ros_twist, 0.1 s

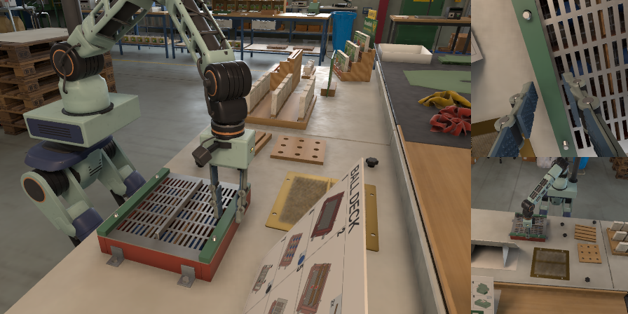R 570 -228 73, 0 0 -100, -100 0 0, 36. Base. Camera 767 -767 500, -28 84 -46, 95 32 0

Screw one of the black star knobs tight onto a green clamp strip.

twist: {linear: {x: 0.000, y: 0.000, z: 0.054}, angular: {x: 0.00, y: 0.00, z: 0.00}}
gripper: {position: 0.036}
cmd_vel: {linear: {x: 0.000, y: 0.000}, angular: {z: 0.00}}
